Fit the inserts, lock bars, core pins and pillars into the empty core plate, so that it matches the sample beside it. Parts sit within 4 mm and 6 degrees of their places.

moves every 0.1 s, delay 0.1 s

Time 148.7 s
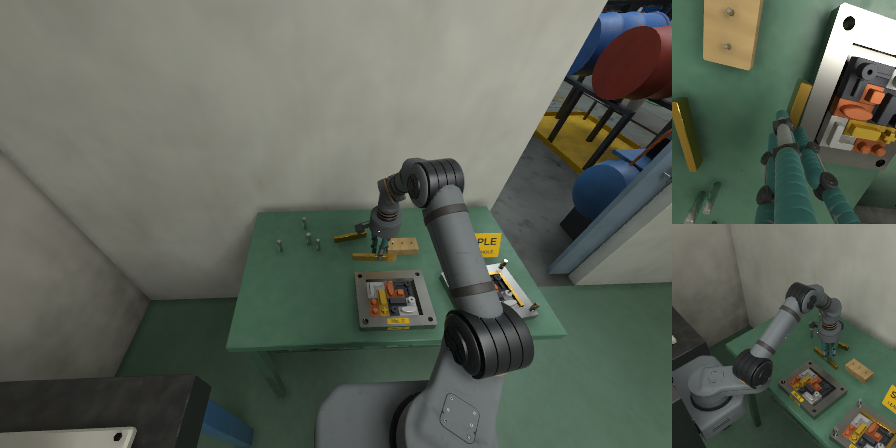C546 R538698402499600502586501450022e547586359

R524490465499497500500
R523495468499497500500
R514505480
R505514493
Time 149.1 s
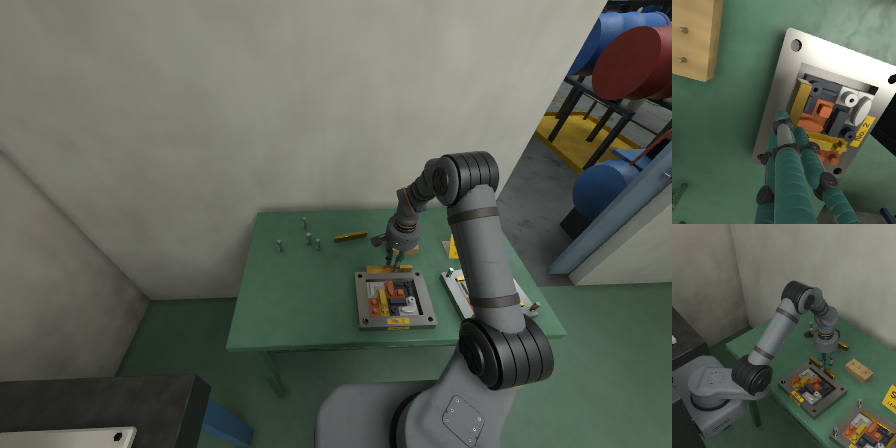C546 R548695388500600501589501454022e555576350

R500517499
R500514500
R500507500
R500503499
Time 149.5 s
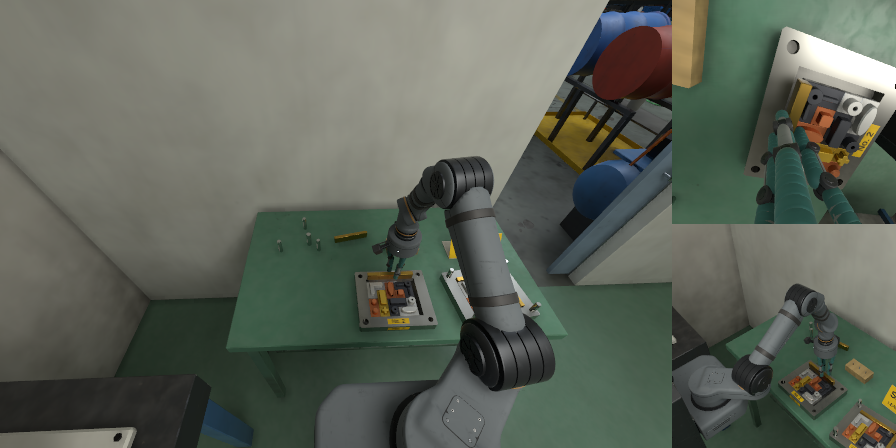C546 R549702387500600500589500454022e555580352

hold
hold
hold
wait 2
R500499500
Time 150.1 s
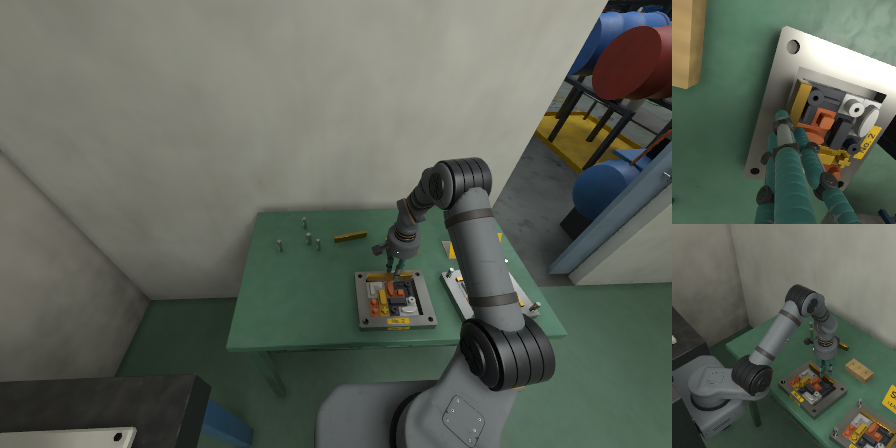C546 R549703387500600500589500454022e555581353

R500501500499500501500
R500502500
R500503500499499501500
R500503500
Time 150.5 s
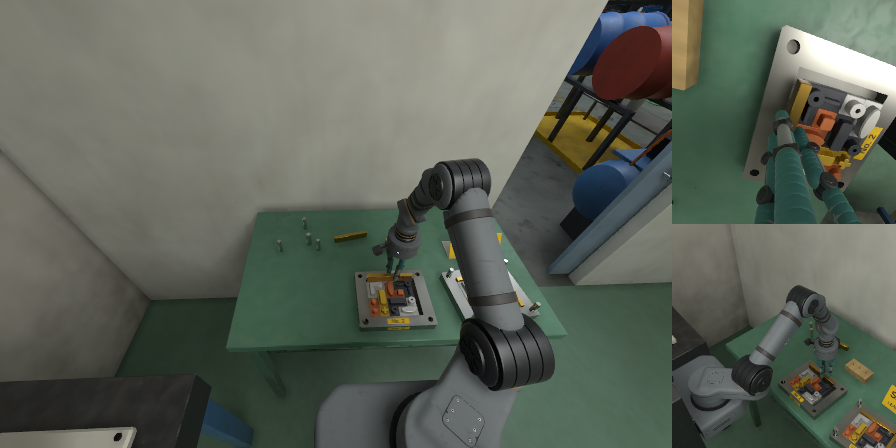C546 R549704387499600499589500454022e555582354

R500504499500500500500
R499504499
R498504499
R498504499
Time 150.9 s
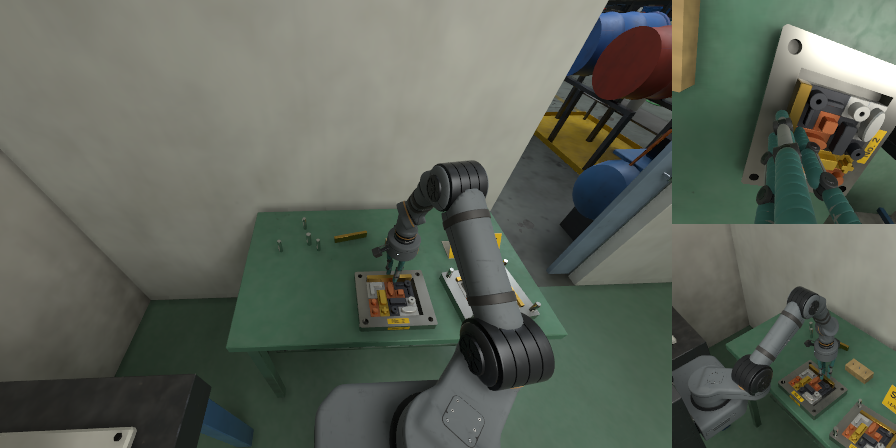C546 R548707387499600499589500454022e555584355

R499504499
R500503499
R500503499
R500502499
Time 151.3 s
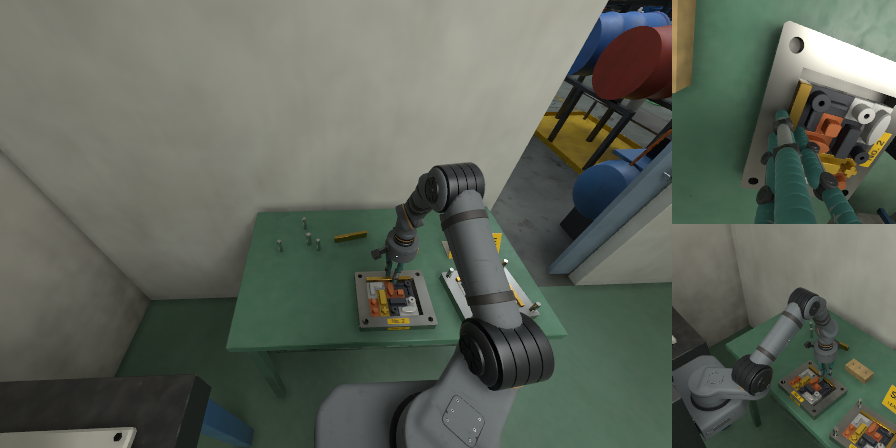C546 R548709387499600499589500454022e555585355

hold
hold
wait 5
R500499499500500500510
R500499499500500500504
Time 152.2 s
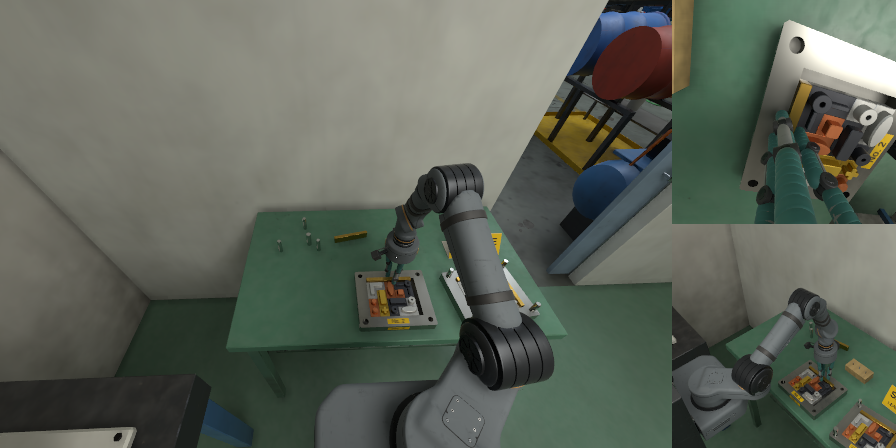C546 R548710387499600499589500454022e555586356

R500498499
R500495499
R500492499
R500489499
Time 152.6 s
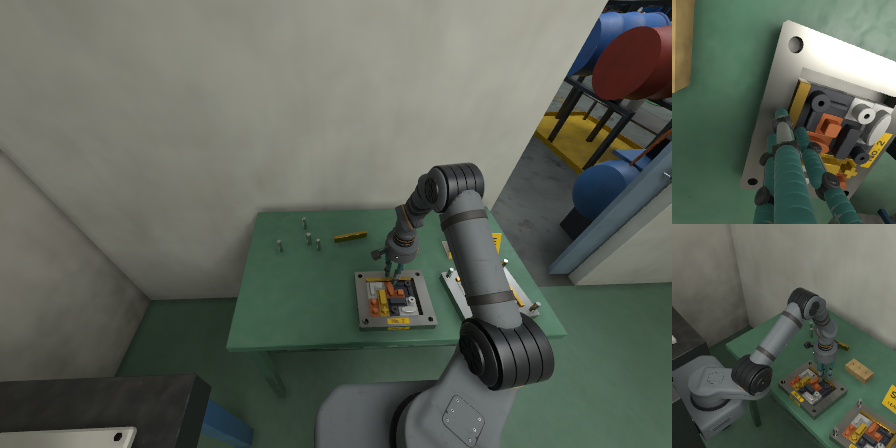C546 R548709387499600499589500454026e555585355

R500489500
hold
R500499500
hold
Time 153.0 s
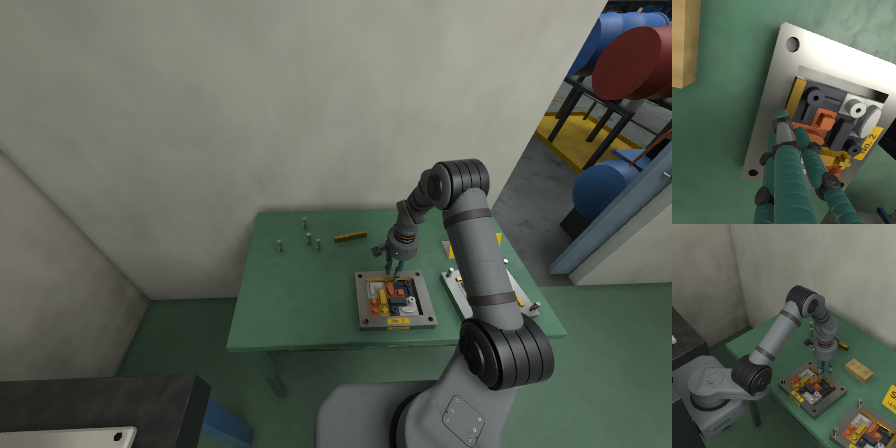C546 R548705387499600499589500454026e555582354

hold
hold
hold
R500500501
hold
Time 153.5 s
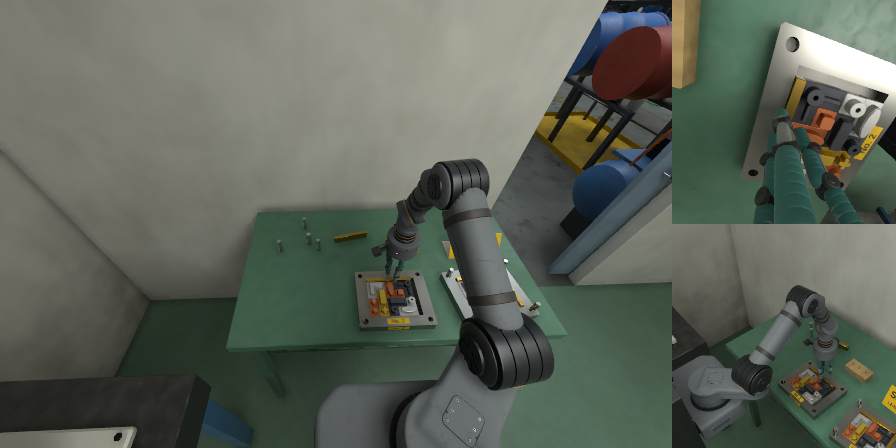C546 R548705386499600499589500454026e555582354

R500500501
hold
hold
R498494503500501500515
R494487508501503500500
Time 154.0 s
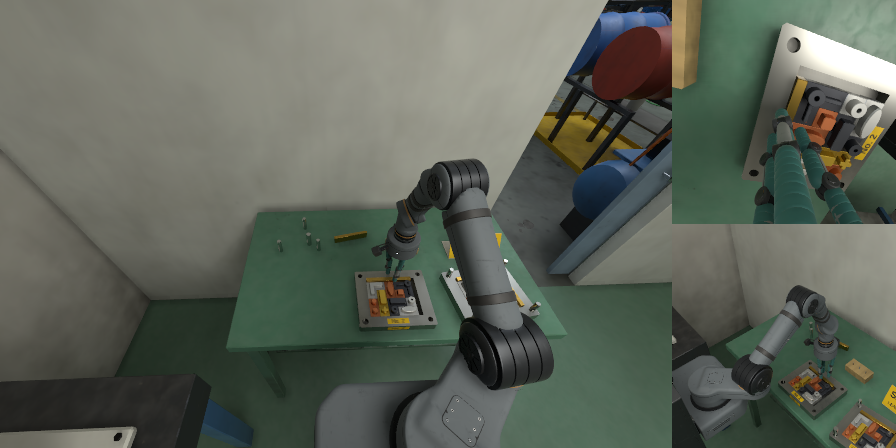C546 R548705387499600499589500454026e555582354

R485486521502509500500
R477490533502516501500
R471496542503519501500
R470501545504520501500
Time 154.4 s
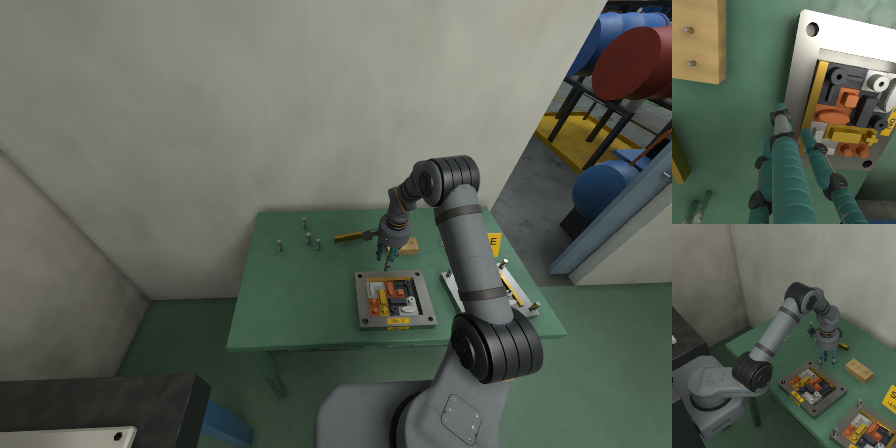C546 R540699398498600502579503439041e551582356

R469502545505521502500
R469502546505521502500
R469503545505521502500
R468504546505521503500
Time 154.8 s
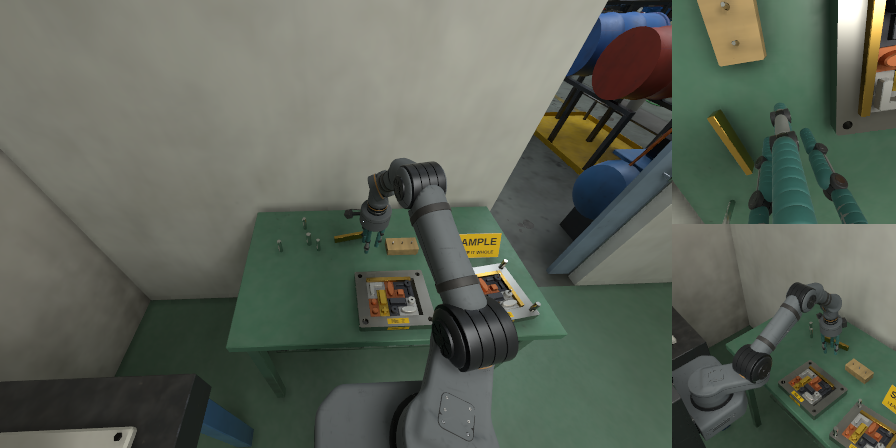C546 R526700418497600508556508418041e541590364

R470507545505520503500
R473510542505519503500
R480515531504514502500
R488518519503508501500
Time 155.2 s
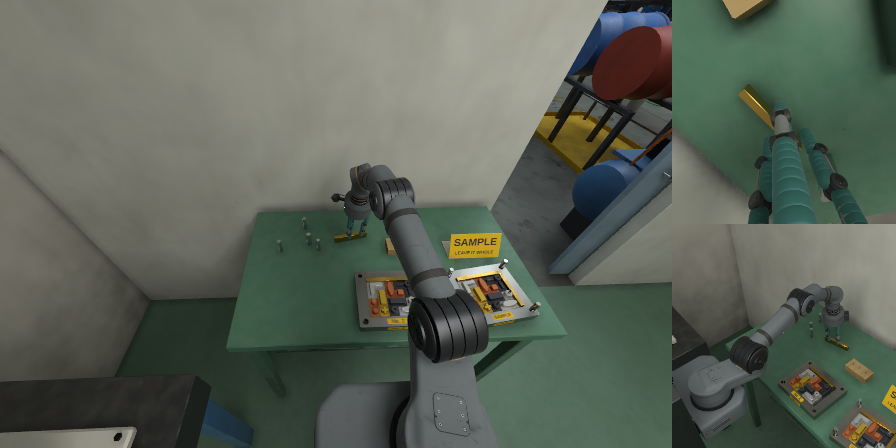C546 R514703436496599514529515405041e530606371

R496514509
R500507504
hold
hold
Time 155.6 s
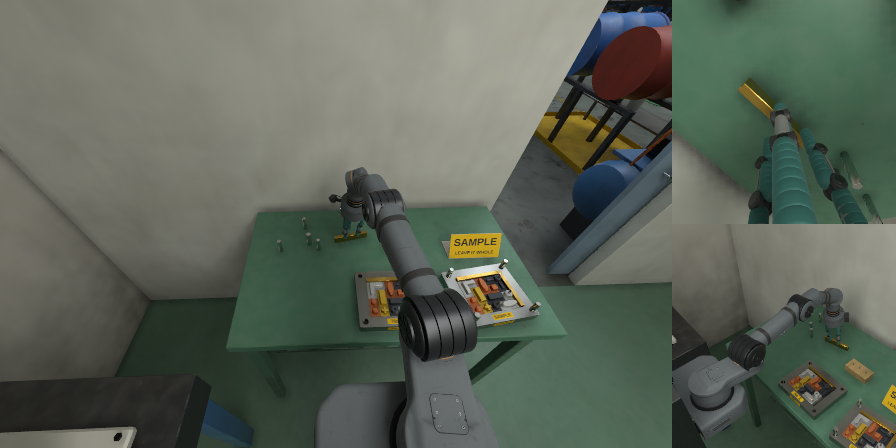C546 R512708439496599516524516404041e527615373

R499501500
hold
hold
R500505500
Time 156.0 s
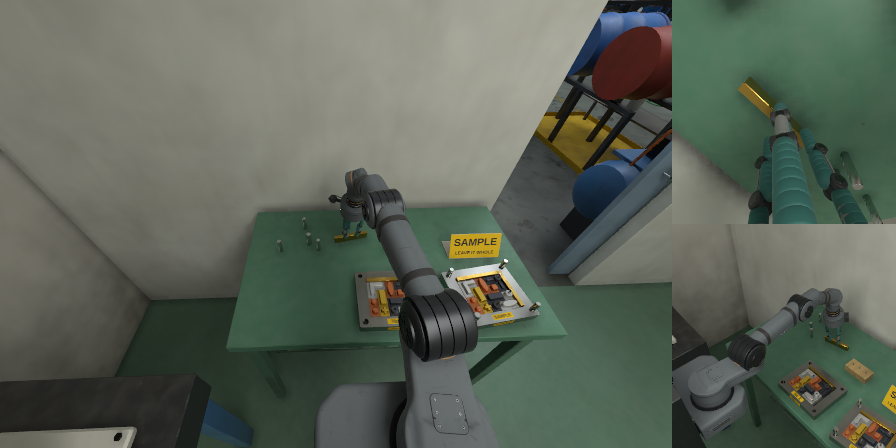C546 R511708439496599516525517405041e527615373

R500509499499500500500
R500510499
R499507500
R500505501
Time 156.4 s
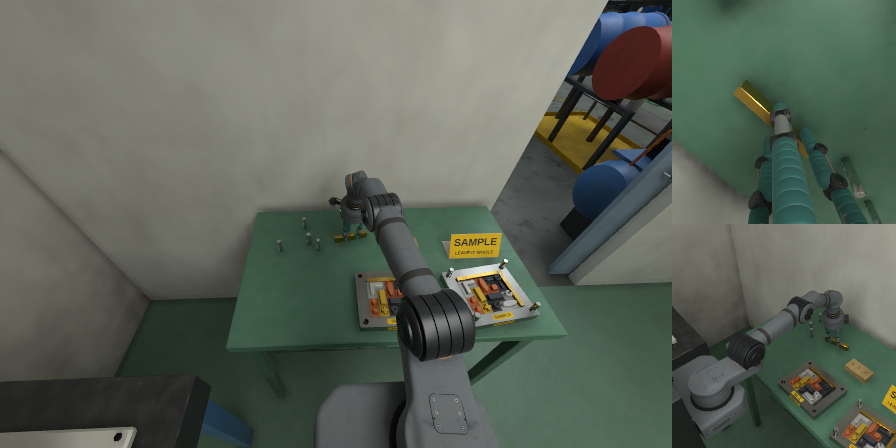C546 R511712439496599515525516404041e526618373

R500503501
hold
hold
hold
R500500500500500500469
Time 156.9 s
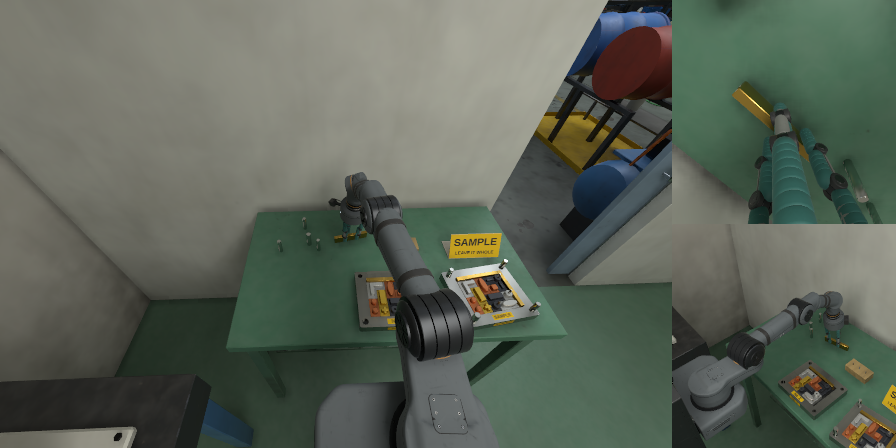C546 R511713439496599516525516404041e526620373

hold
hold
hold
hold
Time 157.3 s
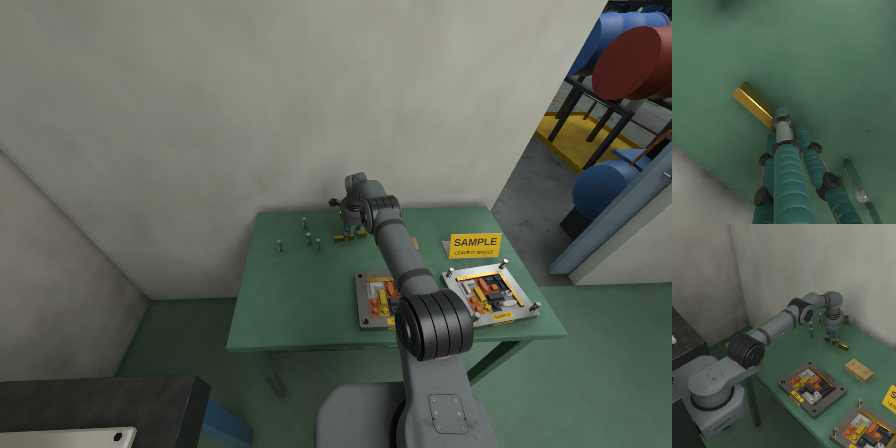C546 R511713439496599515525516404025e526620373

R500500500
hold
hold
hold
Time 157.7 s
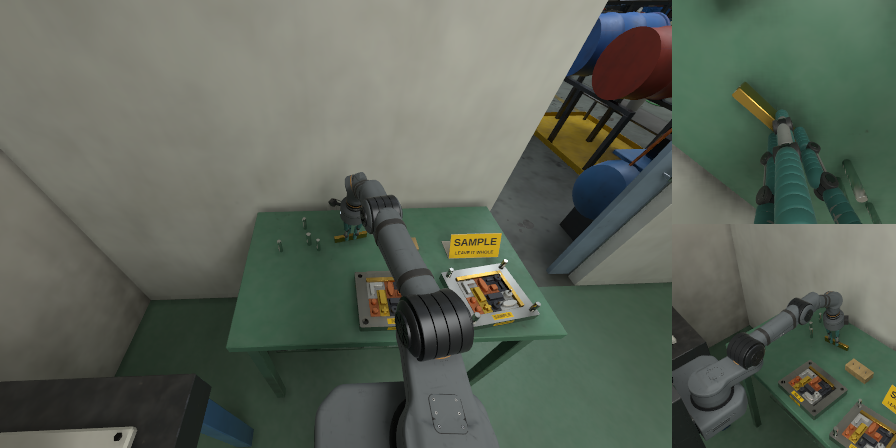C546 R511713439496599515525516404023e526620373

hold
R500495501
R500489501
R501477500
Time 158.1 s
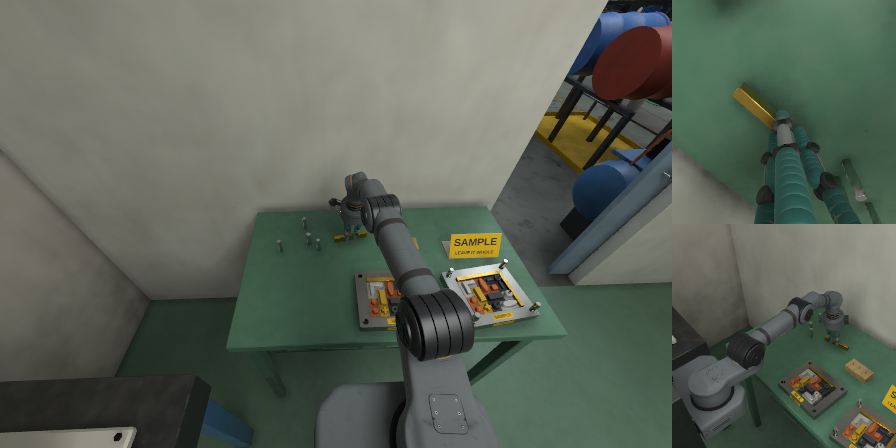C546 R511712438496599515525516404022e526619373

R504469496500498500500
R515470482499490499500e519459491
R526477467498482499500e531454485
R534484459498478499500
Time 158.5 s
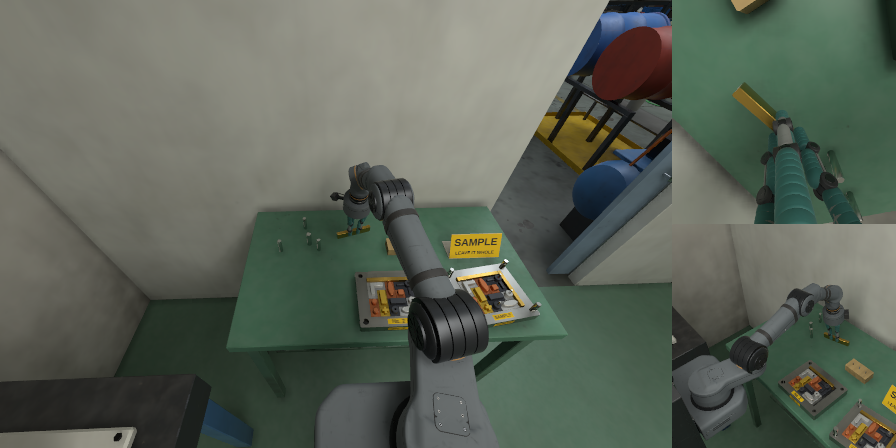C546 R516701434496599515535515408022e530606371

R535488457498477499500
R533491457497477499500
R532491458497477499500
R533491458498477499500
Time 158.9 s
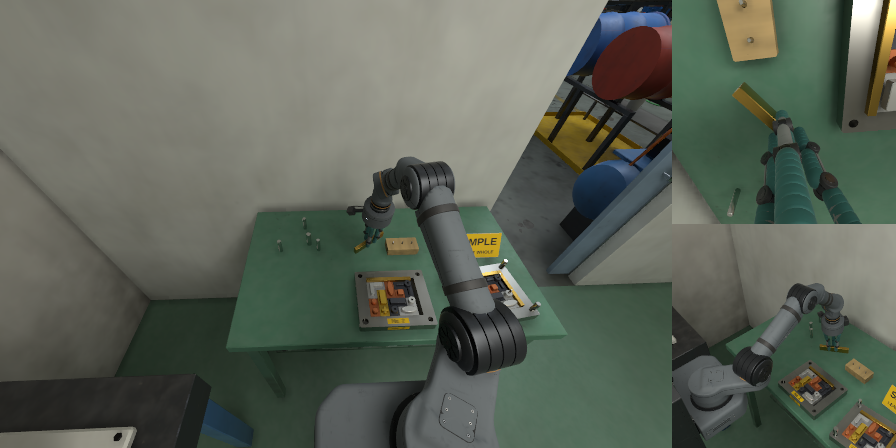C546 R531696416493599511565513425022e545589362

R534491458498477499500
R533491458497477500500
R533491458498477500500
R533491459499477500500
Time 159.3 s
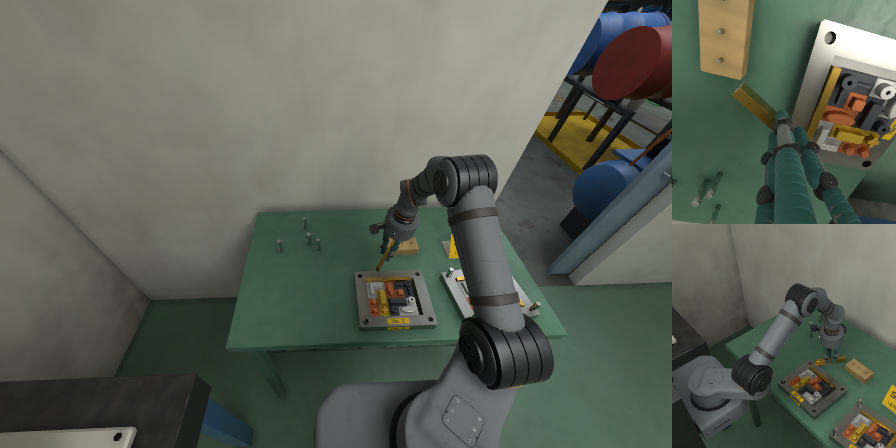C546 R545693398491599507587511452022e557579352

R533491458498477500500
R533492458498477500500
R532494460499478501500
R529503464499480501500
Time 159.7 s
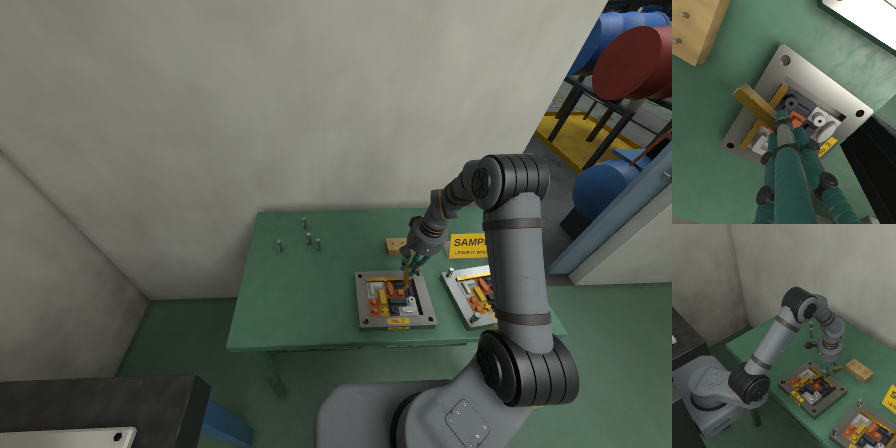C546 R560690379490599503598511485022e568571341

R524513471499484501500
R513521484499491501500
R504523495499497500500
R500519500
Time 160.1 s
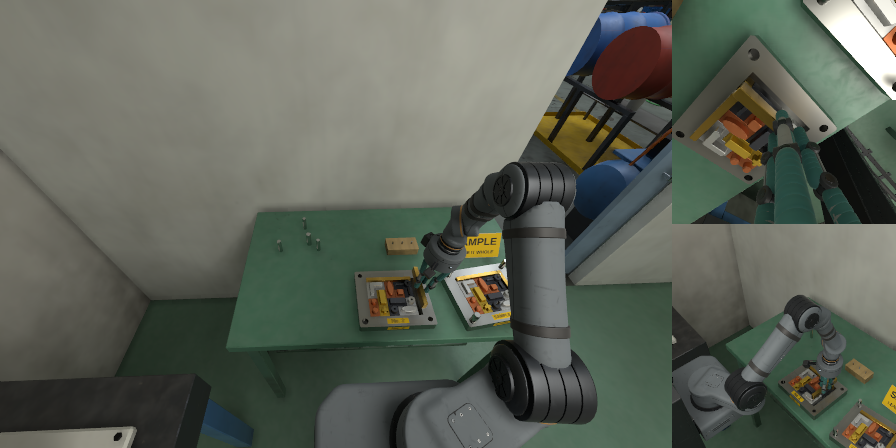C546 R568697369488599500599512505022e576572337

R499514501
R500508499
R500504499
hold
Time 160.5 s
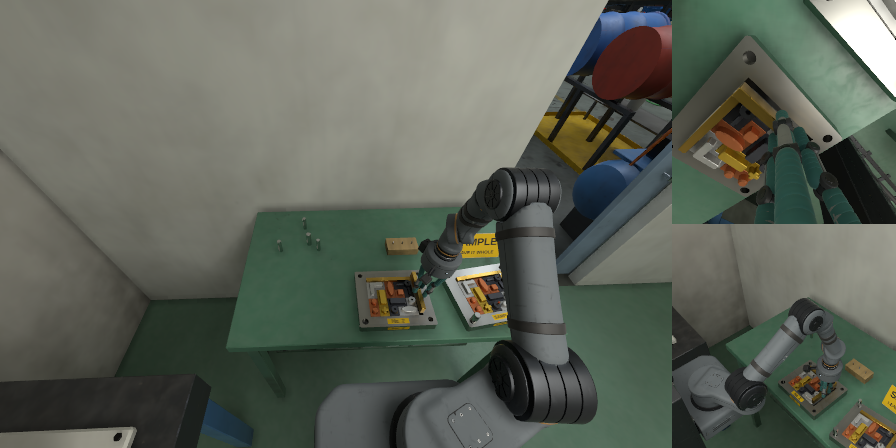C546 R568703369488599500599512505022e576577341

hold
hold
R500499499500500499500e499502497
R500501499501499496500
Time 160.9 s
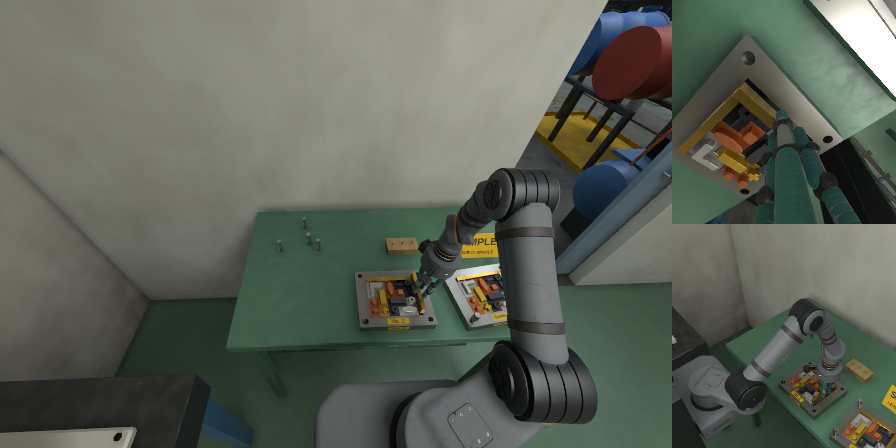C546 R568703369489599499599511505022e576578341

R500502500501499495500
R499503500
R499504500
R500504500
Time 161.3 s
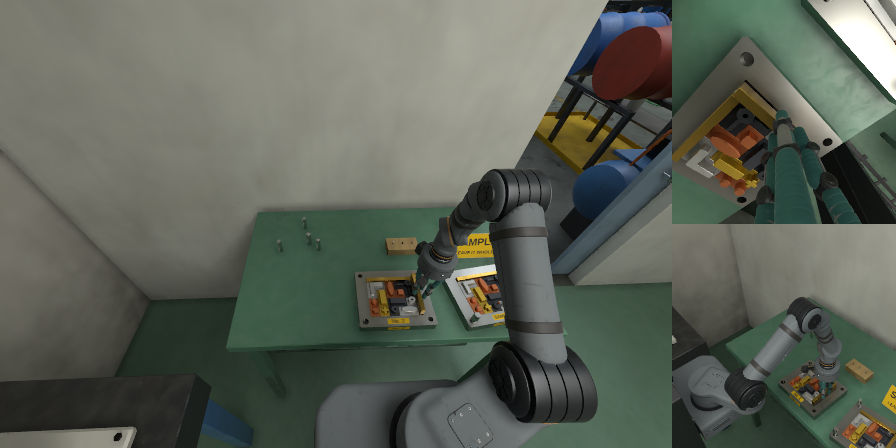C546 R568705369494600500600506505022e574578341

R500504500
R500504499
R500504500
R500504500
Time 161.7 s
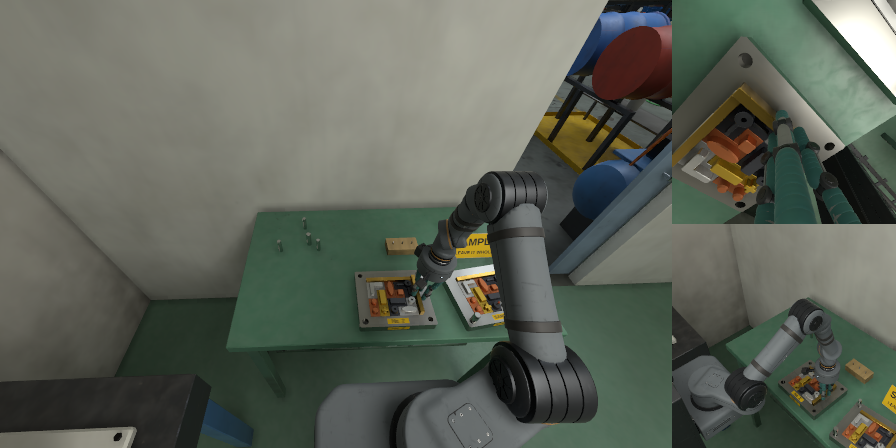C546 R568707369494600500600506505022e574580343

R500504500
R500502500
R500500500
hold
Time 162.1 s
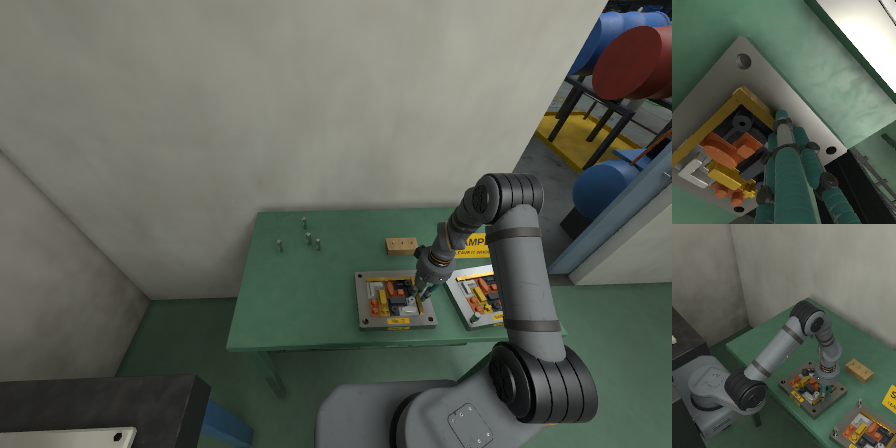C546 R568709369494600500600506506022e574582344

hold
R500500500500500500510
R500500500500500500504
R500499500
R499496500
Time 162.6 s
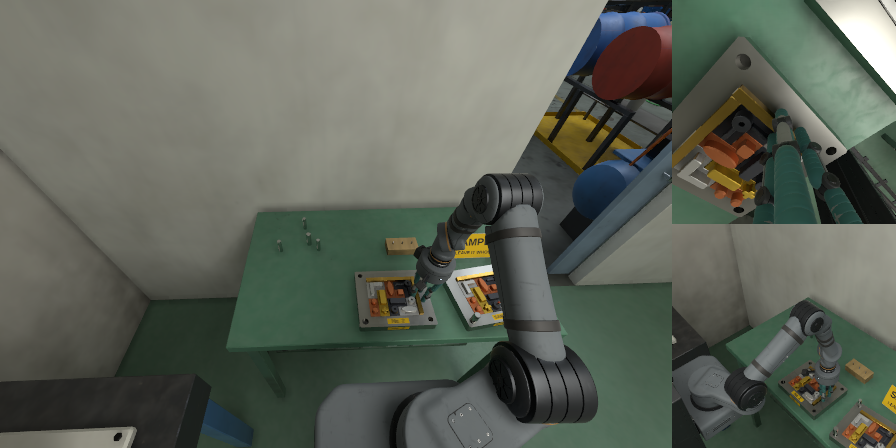C546 R568710370494600500600506506028e574582344

R499493500
R500489500
R500488499
R500492499
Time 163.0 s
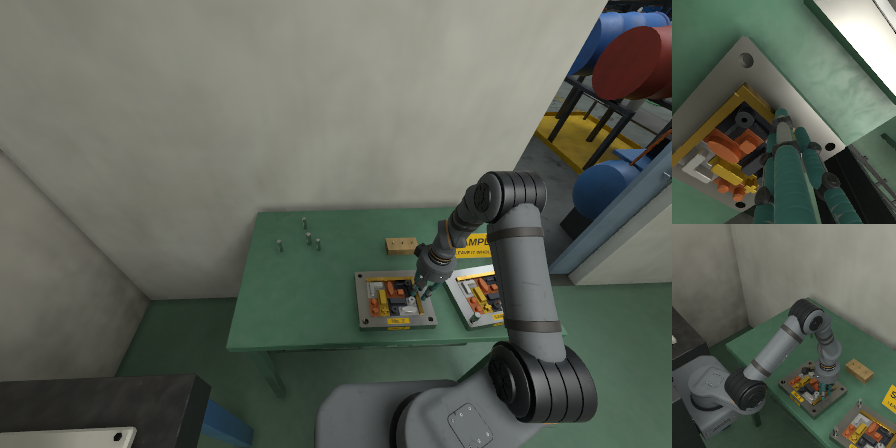C546 R568706370494600500600506506026e574580343

hold
hold
R500494504500500500494
R498487509
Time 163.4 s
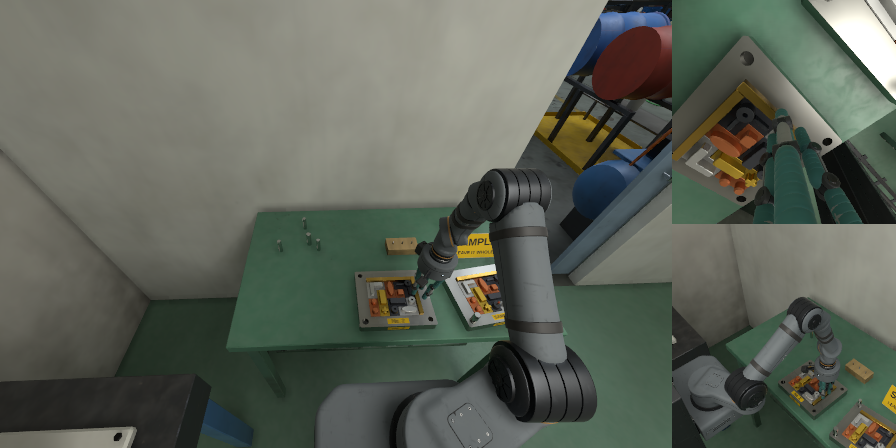C546 R568704369494600500600506506026e573578342

R495485522500500499500
R491488535
R489493546500500498500
R489498551
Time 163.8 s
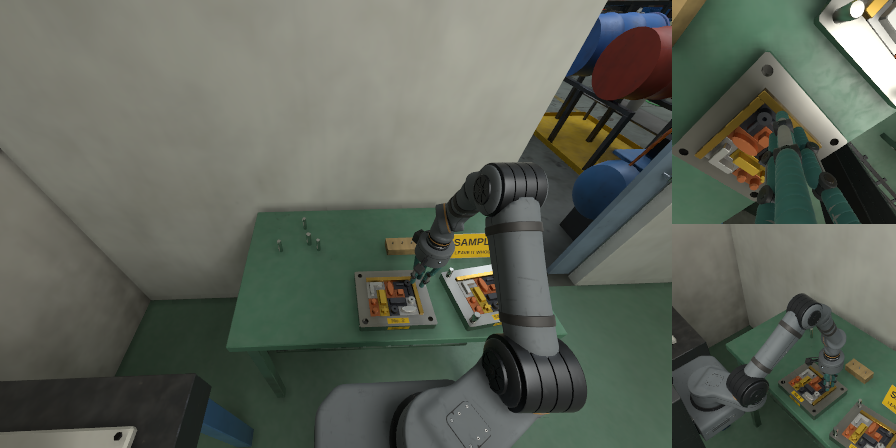C546 R566699379494600500600506505020e571577345

R488500552500500498500
R488500551
R488500552501500498500
R489501551501500498500
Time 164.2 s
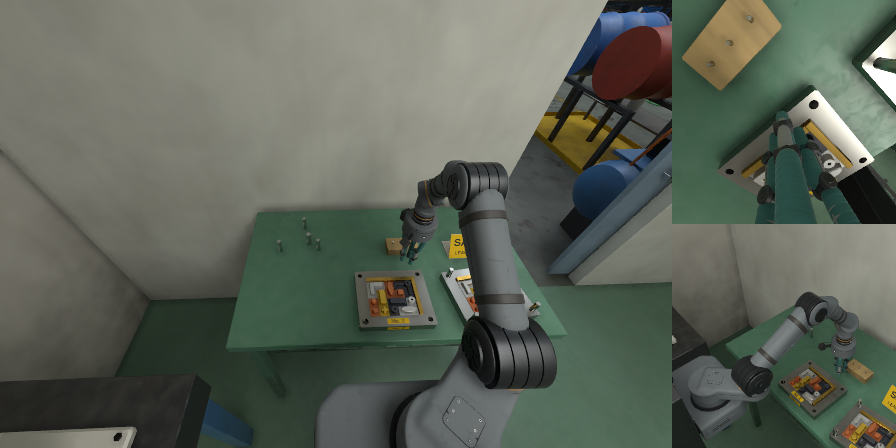C546 R560698401497600499600503506020e564586357

R489504550501500498500
R490509547
R492514534
R496517520502500499500
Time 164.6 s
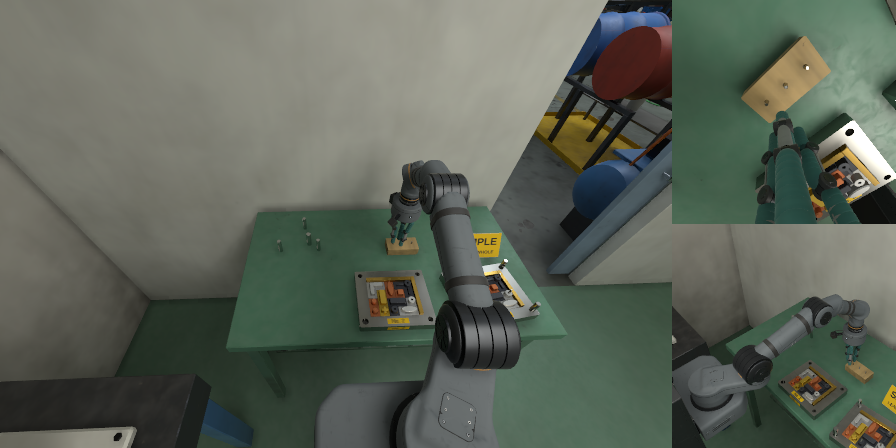C546 R555699423499600499600502505020e557602370

R500513510
R500506504
R500502501
hold
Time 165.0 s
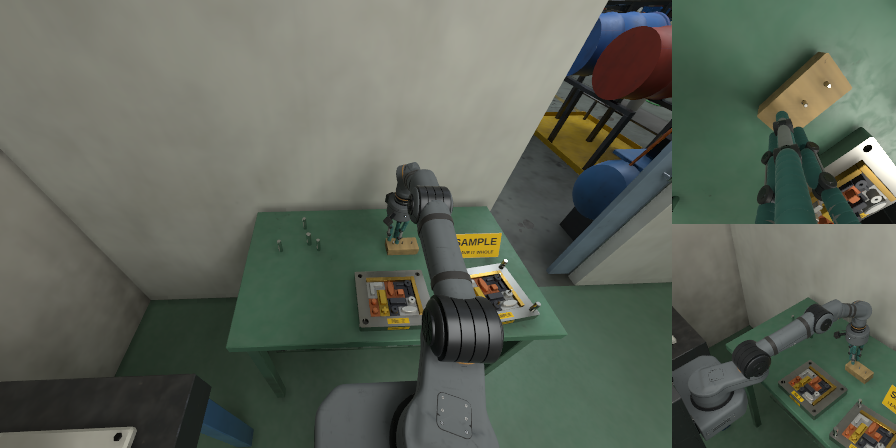C546 R554705428499600500600501505020e554612372

hold
R501506500
R501511500
R500511500
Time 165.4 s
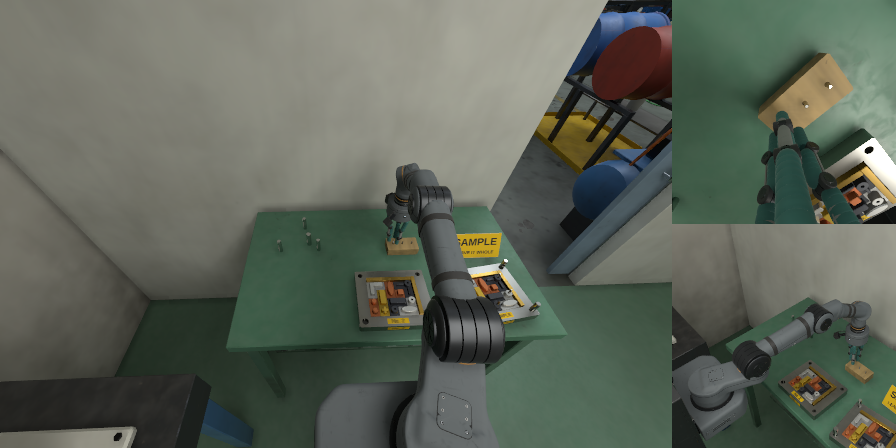C546 R554706428499600500600501505020e554612372

R500509500500500499500
R500506500
R500503501
hold
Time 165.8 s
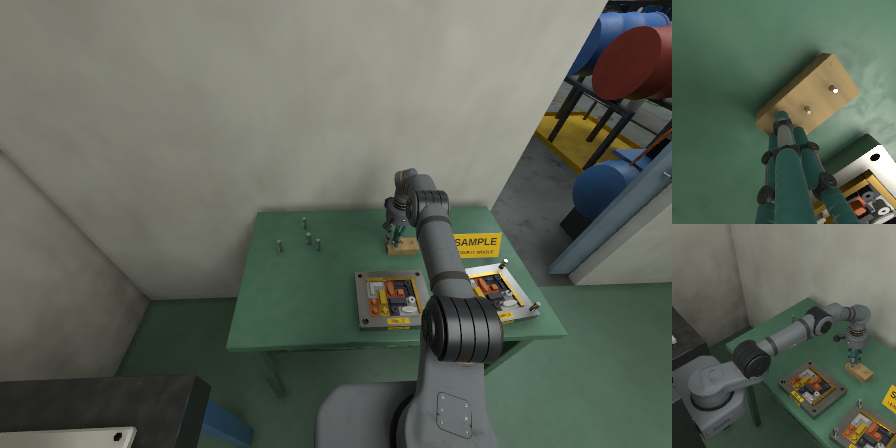C546 R554710428500600500600500505020e553615373

hold
hold
R499500500500500500480
hold
R500500500
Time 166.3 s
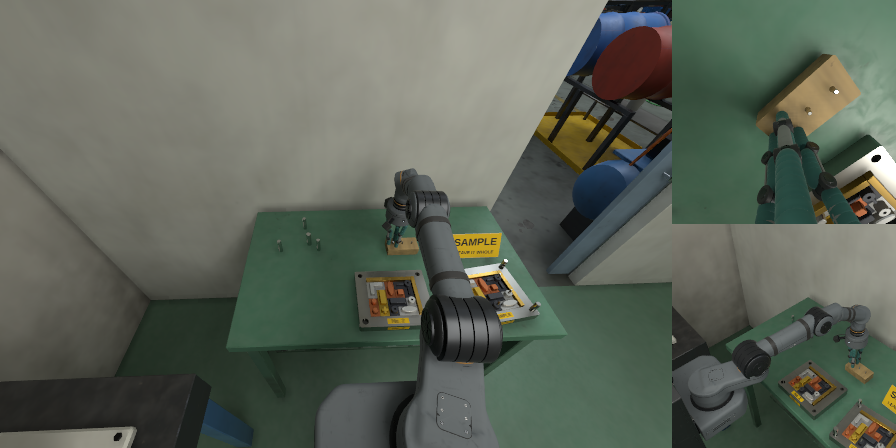C546 R554710428500600500600500505019e553615373

hold
hold
hold
hold
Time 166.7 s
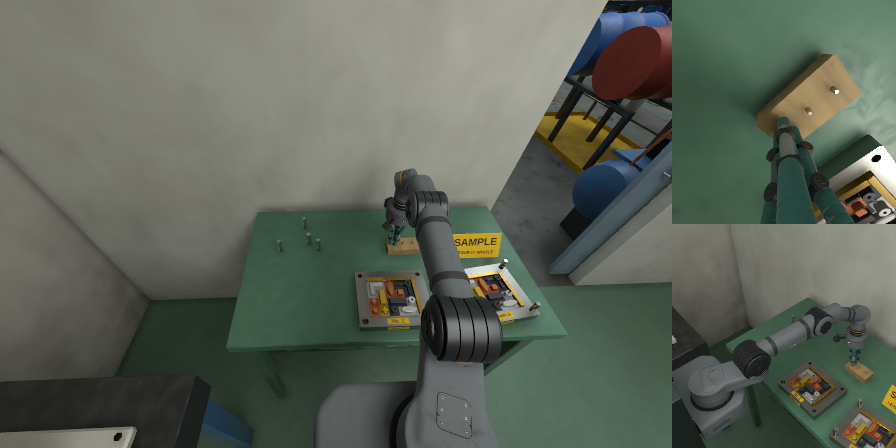C546 R554710428500600500600500505005e553615373

hold
hold
hold
R500497500
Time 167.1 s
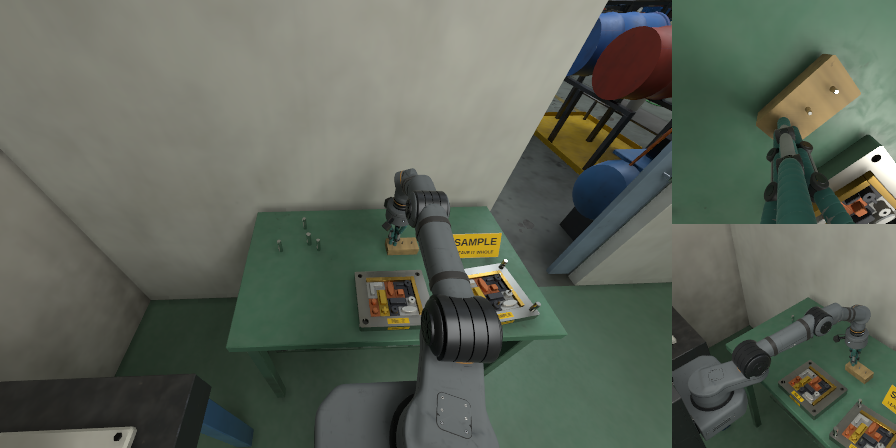C546 R554710428500600500600500505004e553615373

R500493500
R500489500
R500486500
R500484499
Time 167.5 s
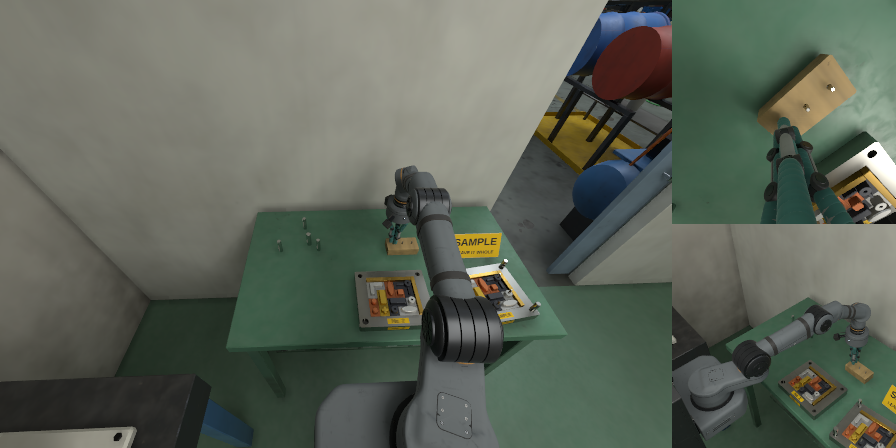C546 R554707428500600500600500505004e553613373

R500482498
R499479492
R498479482
R496482468e508463480
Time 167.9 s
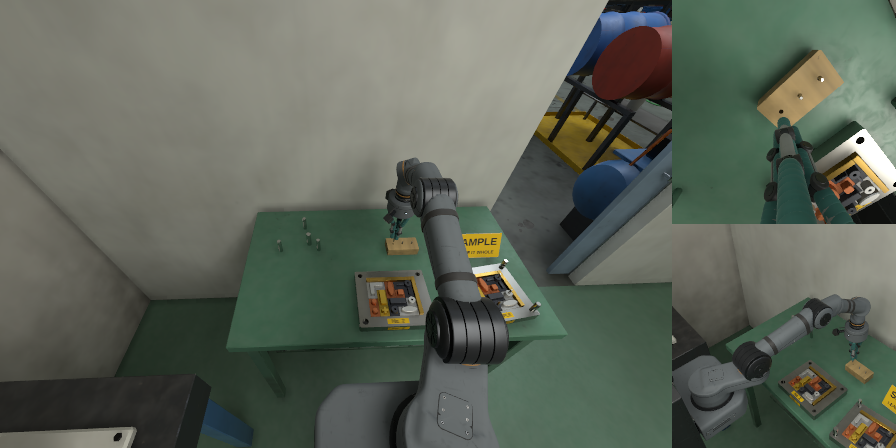C546 R554698426501600501600499505004e554605371

R495487456e508459473
R495492450e506463472
R493496449
R493498449
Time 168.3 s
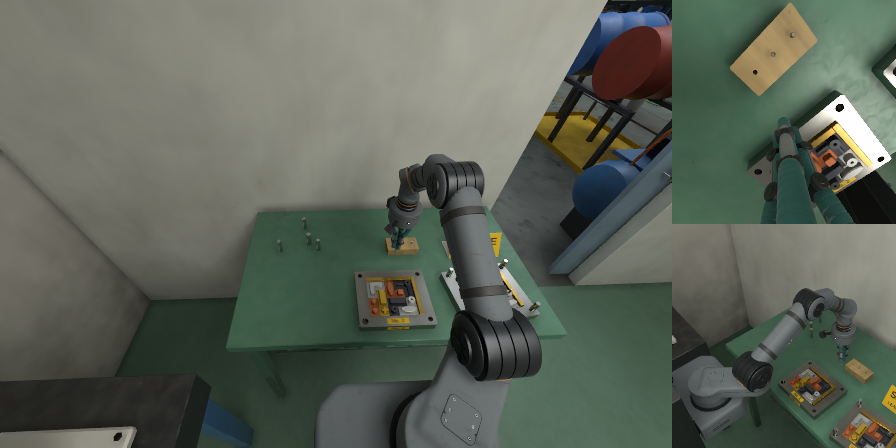C546 R552693407501600502600499505004e557587360

R494497449
R494497449
R493497450
R493498450
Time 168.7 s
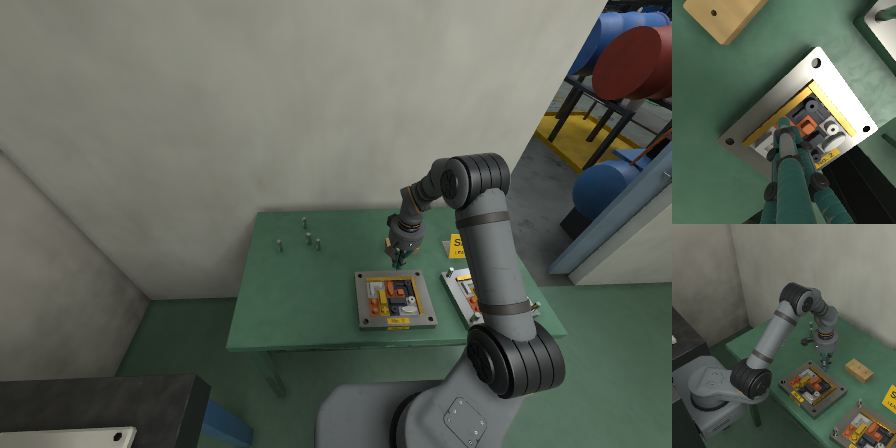C546 R549692384500600502600500505004e557575347

R494498450
R494501452
R495506456
R496512469
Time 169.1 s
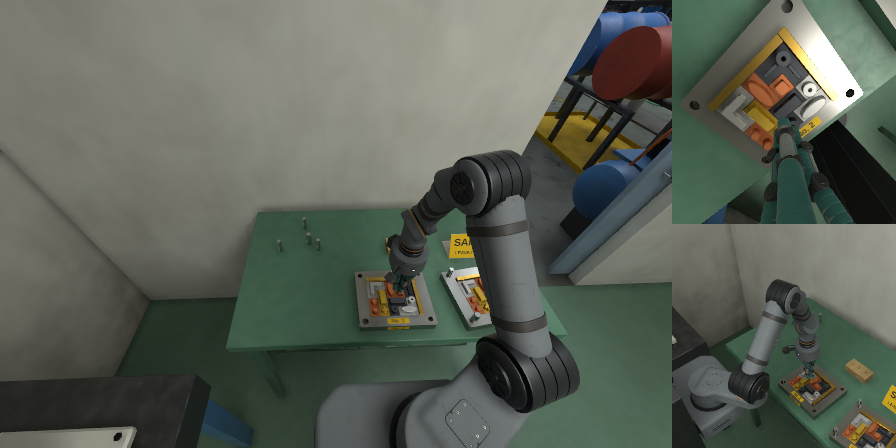C546 R546692363500600501600500505004e556567335

R497516483
R499515493
R500510499
R500505500
